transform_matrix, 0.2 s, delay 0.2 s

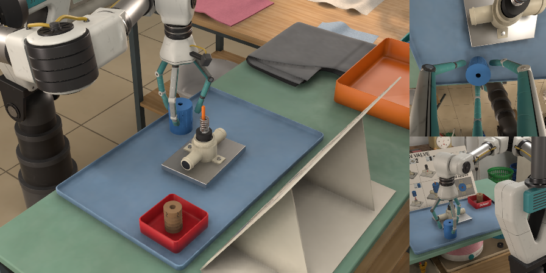R 392 106 51, 0 0 -100, -64 -77 0, 67, tips 0 -40 200, 34 20 200, -34 20 200. Camera 1081 -842 843, -44 67 -59, 84 54 -1
matrix: 0.770 -0.638 -0.003 0.392 -0.638 -0.770 -0.002 0.106 -0.001 0.003 -1.000 0.051; gripper: 0.067; thumb: 0.000 -0.040 0.200; index: 0.034 0.020 0.200; middle: -0.034 0.020 0.200

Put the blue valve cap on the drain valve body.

matrix: 0.770 -0.638 -0.001 0.393 -0.638 -0.770 0.000 0.106 -0.001 0.001 -1.000 0.044; thumb: 0.000 -0.039 0.200; index: 0.035 0.020 0.200; middle: -0.035 0.020 0.200
